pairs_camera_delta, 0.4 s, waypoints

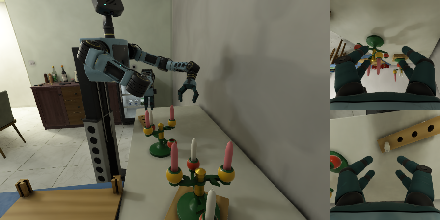R -107 -21 1109, 3 94 34, -3 -34 94, 50, tips 19 -33 131, 19 33 131, -19 34 131, -19 -33 131. L 140 -65 1012, -20 96 -21, 92 11 -37, 70, tips 18 43 131, 19 -43 131, -19 -43 131, -19 43 131. Base. Camera 532, -2 -94 -35

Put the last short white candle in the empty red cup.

R: position x=-2 y=+28 z=+16 rotation rx=+0.5 ry=-0.2 rz=-0.1 grip=-1 thumb thumb_x=+0 thumb_y=+0 thumb_z=+0 index index_x=+0 index_y=+0 index_z=+0 middle middle_x=+0 middle_y=+1 middle_z=+0 ring ring_x=+0 ring_y=-1 ring_z=+0 | L: position x=+0 y=+0 z=+0 rotation rx=+0.7 ry=+0.6 rz=+0.1 grip=+1 thumb thumb_x=+0 thumb_y=+0 thumb_z=+0 index index_x=+0 index_y=+0 index_z=+0 middle middle_x=+0 middle_y=+0 middle_z=+0 ring ring_x=+0 ring_y=+1 ring_z=+0 | base forward=+0 left=+0 turn_left=+0.0
